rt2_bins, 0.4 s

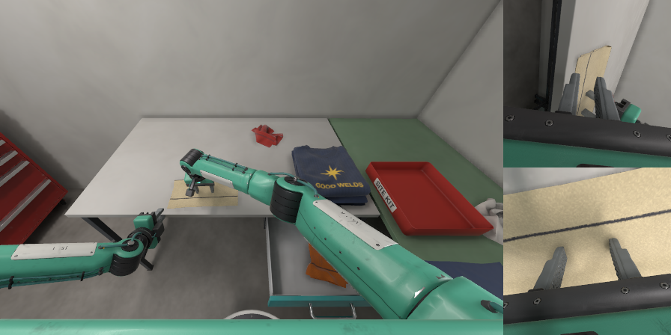R 643 210 816, 16 1 -99, -5 100 0, 56. L 500 344 851, 89 3 -46, 46 4 89, 20. Base. Head 0 45. Camera 136 3 1469, 70 0 -71, 0 -100 0

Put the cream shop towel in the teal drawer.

0 128 128 125 127 128 128 148 128 128 128 128 128 128 209 128 128 128 128 128
